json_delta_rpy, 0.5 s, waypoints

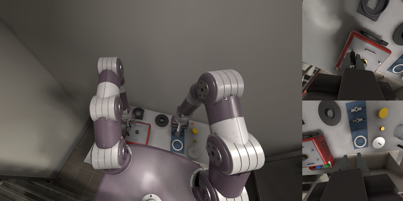R 335 -58 253, -1 0 -100, 10 -99 0, 28. L 308 270 174, 1 -1 -100, 35 -94 1, 17. Base. Camera 13 21 965, 57 16 -81, 28 -96 0

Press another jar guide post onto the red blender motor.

{"right": {"position": {"x": -0.4, "y": 0.6, "z": 0.1}, "rotation": {"roll": 0.2, "pitch": -0.5, "yaw": 0.0}}, "left": {"position": {"x": 2.2, "y": 1.9, "z": -7.5}, "rotation": {"roll": 0.2, "pitch": 0.0, "yaw": 0.5}, "grip": 0.00}}
